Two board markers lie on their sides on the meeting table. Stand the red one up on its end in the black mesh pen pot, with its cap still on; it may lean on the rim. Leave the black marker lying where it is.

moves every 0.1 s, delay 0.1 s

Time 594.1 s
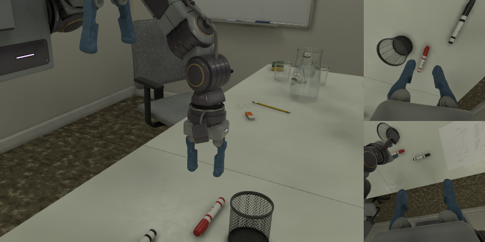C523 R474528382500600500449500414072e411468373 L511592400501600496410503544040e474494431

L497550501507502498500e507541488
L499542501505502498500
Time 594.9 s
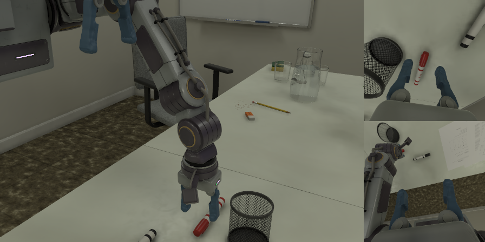C523 R474528382500600500449500414072e411467373 L510614401504600508412500548046e477512425

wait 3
L501507502
L501515504
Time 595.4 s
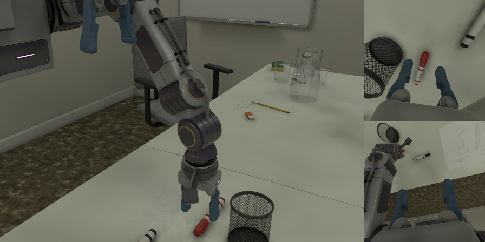C523 R474528382500600500449500414072e411467373 L510614401504600507412500548046e477512425

L501523505
L500526504
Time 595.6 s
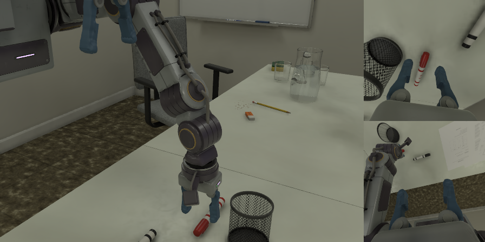C523 R474528382500600500449500414072e411467373 L510616402504600508412500548046e477514425

L500524502
L500519501500501499460
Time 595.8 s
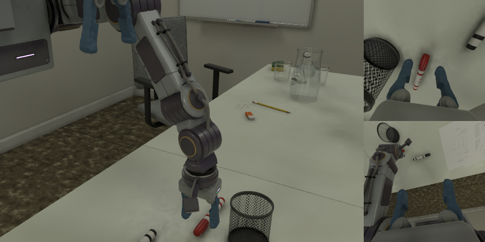C523 R474528382500600500449500414072e411467373 L510621403504600508412500548046e478518425

L500513501500501499460
L500508500500500500460
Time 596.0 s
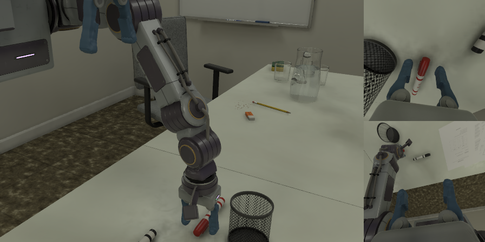C523 R474528382500600500449500414072e411467373 L511624403504600508412500548046e478521425

L501504500500500500460
L501501500500500500462
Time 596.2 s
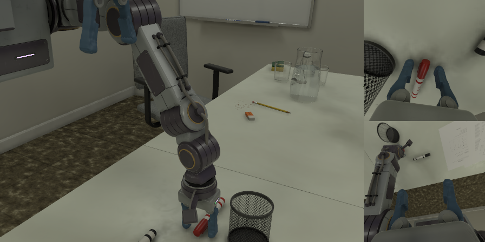C523 R474528382500600500449500414072e411467373 L510626403504600508412500548039e478523425

hold
hold
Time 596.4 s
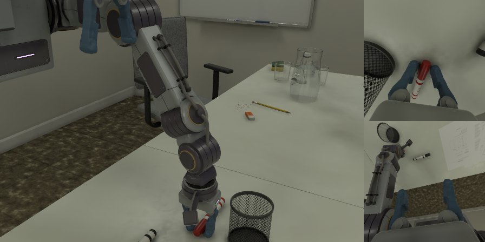C523 R474528382500600500449500414072e411467373 L511626403504600508412500548021e478523425

hold
hold
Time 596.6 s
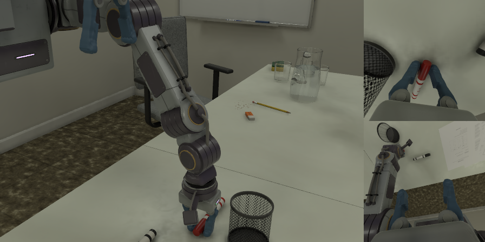C523 R474528382500600500449500414072e411467373 L511626403504600508412500548019e478523425

hold
L500490500
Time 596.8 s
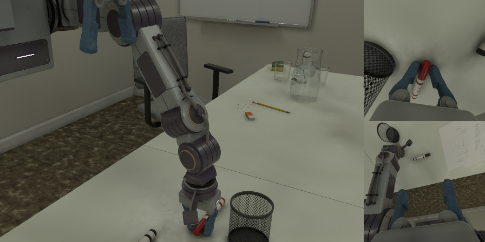C523 R474528382500600500449500414072e411467373 L511626403504600508412500548019e478523425

L500478500499499500500
L502462498497498501500
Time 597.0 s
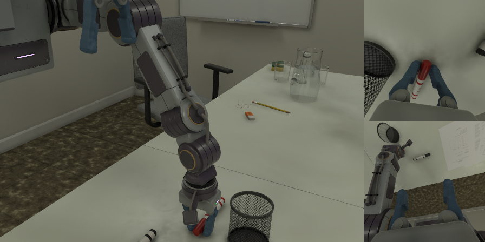C523 R474528382500600500449500414072e411467373 L511626403504600508412500548019e478523425

L505450496493497502500
L507444494488496503500
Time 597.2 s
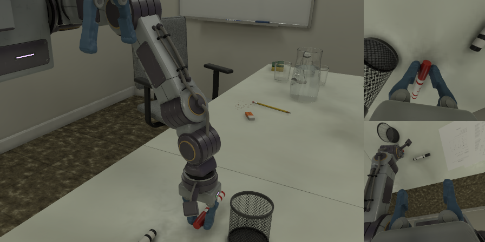C523 R474528382500600500449500414072e411467373 L511620403504600506412501547019e478517425

L509443493483494505500
L510447492480493506500
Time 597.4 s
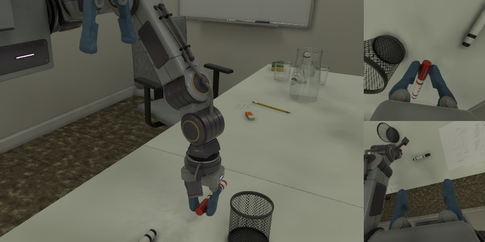C523 R474528382500600500449500414072e411467373 L512611402503600501411503546019e478508428

L512452491478492506500
L513457490478492506500
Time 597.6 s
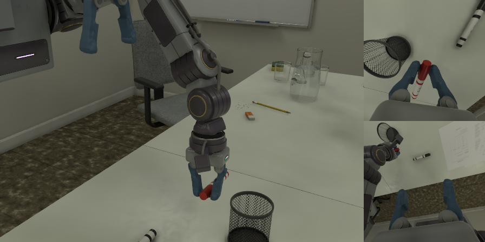C523 R474528382500600500449500414072e411467373 L514601401500599490409505542019e480501433

L514460489477492506500
L515462489477492506500
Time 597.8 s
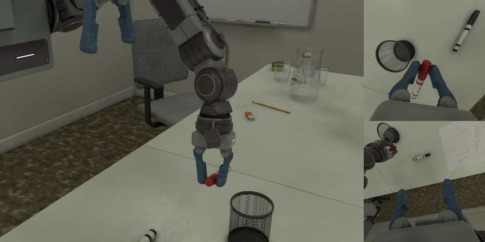C523 R474528382500600500449500414072e411467373 L516594399498597477407507536019e482496440

L516464489477492505500
L517468489478492505500
